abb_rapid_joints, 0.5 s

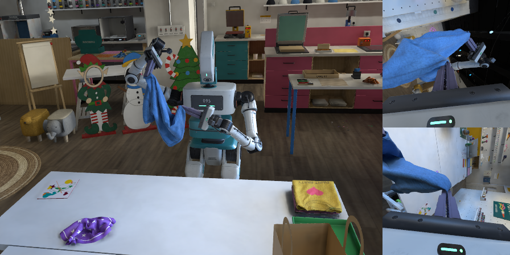R joints 144 51 -77 101 88 -101 -28, 454 -265 1319, 85 -3 -53, 51 -23 83, 4. L joints 40 12 -26 104 119 -54 32, 415 -82 1130, -13 -94 32, -8 33 94, 3. Torso joints 255. Base. Camera 2229 408 1725, -91 -22 -35, -22 97 -4
T_ROB_R: MoveAbsJ [144.3,50.9,-77.4,100.7,88.4,-101.2,-27.6], vmax, fine, tool0;
T_ROB_R: g_MoveTo 3.6;
T_ROB_L: MoveAbsJ [40.3,12.4,-26.1,104.0,118.7,-54.5,32.4], vmax, fine, tool0;
T_ROB_L: g_MoveTo 3.0;
Set_torso [255.3];
Set_base [0.0,0.0,0.0];

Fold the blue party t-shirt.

T_ROB_R: MoveAbsJ [140.8,61.5,-74.9,107.1,92.1,-98.2,-33.9], vmax, fine, tool0;
T_ROB_R: g_MoveTo 0.5;
T_ROB_L: MoveAbsJ [49.9,14.3,-26.1,102.4,115.5,-61.8,25.9], vmax, fine, tool0;
T_ROB_L: g_MoveTo 4.4;
Set_base [-0.1,0.0,0.0];
